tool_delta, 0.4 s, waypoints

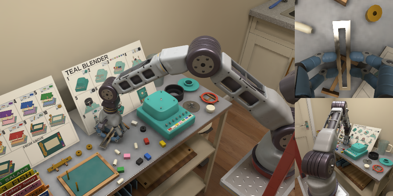R -139 919 854, -6 100 -5, -93 -4 36, 22, tips 18 -20 129, 18 18 129, -18 19 129, -18 -19 130. Base. Camera 924, 2 63 77, 100 -2 0

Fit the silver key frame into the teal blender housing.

R499500492500499502485t500504498i500491496m500490496r500510495 B500500500
